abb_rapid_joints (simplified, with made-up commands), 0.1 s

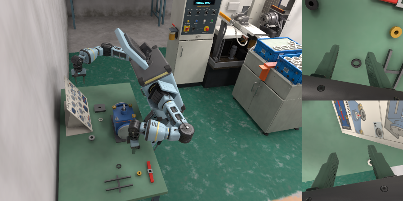R joints 118 41 -92 81 -87 91 -50, 580 -273 180, -1 1 -100, 100 -1 -1, 51. L joints 138 106 -114 129 85 -93 17, 293 478 130, 0 -1 -100, 13 99 -1, 46. Torso joints 427. Base. Camera 549 1441 1357, -26 -73 -63, -96 28 8
T_ROB_R: MoveAbsJ [118.3,41.3,-91.5,81.3,-86.8,91.5,-49.6], v10, fine, tool0;
T_ROB_R: g_MoveTo 51.4;
T_ROB_L: MoveAbsJ [137.9,106.4,-113.5,129.4,85.0,-92.9,16.8], v10, fine, tool0;
T_ROB_L: g_MoveTo 46.4;
Set_torso [427.1];
Set_base [0.0,0.0,0.0];

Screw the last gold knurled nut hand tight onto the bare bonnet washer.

T_ROB_R: MoveAbsJ [117.2,43.5,-92.1,75.3,-87.9,90.3,-57.7], v400, fine, tool0;
T_ROB_L: MoveAbsJ [134.9,110.1,-114.1,123.4,81.6,-89.0,10.2], v400, fine, tool0;
Set_torso [425.0];
Set_base [0.1,0.0,0.0];
